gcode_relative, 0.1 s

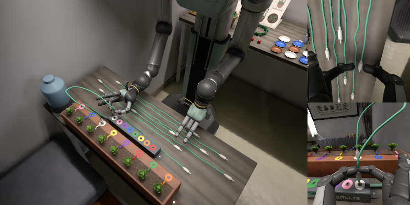R 642 -63 95, 100 8 -4, 8 -100 1, 1, tips 0 -12 129, 23 95 136, 0 7 131, -23 94 136. L 447 257 41, 19 -1 -98, -98 1 -19, 17, tips 0 18 129, 23 -101 130, 0 -16 131, -23 -101 130. Base. Camera 971 460 855, -49 -41 -76, -64 77 0

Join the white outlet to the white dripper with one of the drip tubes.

T1 G91 G1 X0.3 Y-0.1 Z-2.8 A0.0 B0.0 C0.0 S0.0
T2 G91 G1 X0.0 Y0.0 Z0.0 A0.0 B0.0 C0.0 S16.7
